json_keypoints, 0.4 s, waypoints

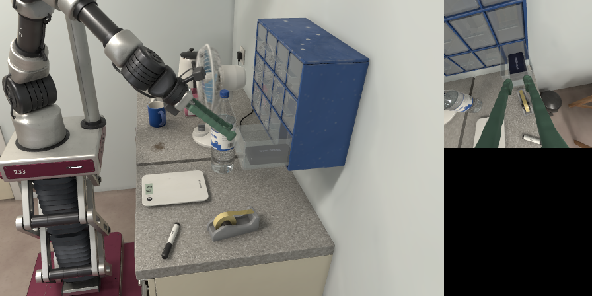R 395 550 357, 0 75 -66, 100 0 1, 26. Camera 1214 371 827, -83 17 -53, 18 98 3
{"arm": {"points": [395.1, 460.1, 436.0, 372.5, 550.2, 356.6, 418.3, 550.2, 356.8]}}

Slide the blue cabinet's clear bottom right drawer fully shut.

{"arm": {"points": [396.1, 487.3, 410.1, 373.2, 576.0, 329.2, 419.0, 576.1, 329.4]}}
